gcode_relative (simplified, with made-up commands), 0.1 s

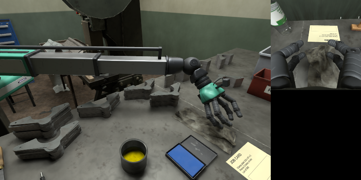R 1180 -78 838, 56 -57 -60, -71 -70 0, 60, tips 18 -38 146, 18 38 146, -18 38 146, -18 -38 147. Camera 899 -538 1220, -12 85 -52, 99 14 -1

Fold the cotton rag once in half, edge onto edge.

G91 G1 X1.4 Y0.0 Z-1.6 A0.2 B0.5 C0.3 S43.3
M100 (thumb) 0.0 6.1 0.0
M100 (index) 0.0 -6.2 0.0
M100 (middle) 0.0 -6.2 0.0
M100 (ring) 0.0 6.2 0.0
